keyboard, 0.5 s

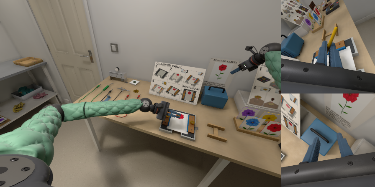R 645 352 749, -14 80 59, 89 -16 43, 40. L 223 526 504, 95 24 -19, -31 71 -64, 6. Base. Head 25 35. Camera 660, 0 58 81, 100 0 0

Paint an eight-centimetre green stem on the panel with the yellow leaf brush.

L> f6 x6
